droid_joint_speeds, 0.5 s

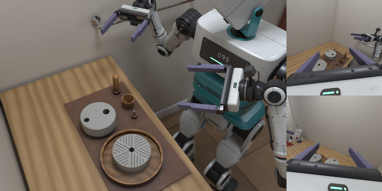R joints -14 28 81 144 -75 79 -10, 330 -373 1196, 93 35 -7, 35 -94 -7, 128. L joints 51 32 -15 143 -103 78 36, 363 11 1214, 40 -87 -29, -84 -47 28, 128. Torso joints 369. Base. Camera 912 370 1869, -47 -48 -74, -73 69 2

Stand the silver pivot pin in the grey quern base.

[0.00, 0.01, 0.00, 0.00, 0.00, 0.00, 0.00, 0.00, -0.01, 0.00, 0.00, 0.00, 0.00, 0.00, -0.01, 0.00, 0.000, -0.126, 0.014, -0.435]
